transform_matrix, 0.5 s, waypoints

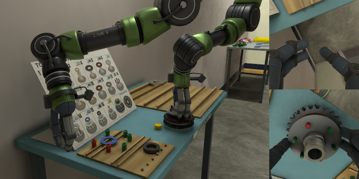R 284 175 68, 0 0 -100, -55 84 0, 79, tips 0 -48 145, 12 49 147, -12 48 147. L 448 582 81, 0 0 -100, -88 47 0, 18, tips 0 18 145, 12 -17 147, -12 -17 147. Base. Camera 14 1018 392, 46 -85 -28, -88 -47 0
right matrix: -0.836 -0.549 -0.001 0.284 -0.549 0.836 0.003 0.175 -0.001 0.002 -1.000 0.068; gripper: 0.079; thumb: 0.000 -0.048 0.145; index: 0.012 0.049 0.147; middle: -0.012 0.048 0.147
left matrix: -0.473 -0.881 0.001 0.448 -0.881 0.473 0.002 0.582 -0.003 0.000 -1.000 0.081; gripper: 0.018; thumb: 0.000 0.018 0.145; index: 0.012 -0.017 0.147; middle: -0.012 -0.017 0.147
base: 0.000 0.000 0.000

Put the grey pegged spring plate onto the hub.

right matrix: -0.836 -0.549 0.000 0.284 -0.549 0.836 0.004 0.176 -0.002 0.003 -1.000 0.056; gripper: 0.064; thumb: 0.000 -0.031 0.144; index: 0.012 0.034 0.146; middle: -0.012 0.035 0.146
left matrix: -0.473 -0.881 0.002 0.448 -0.881 0.473 0.002 0.582 -0.002 0.000 -1.000 0.082
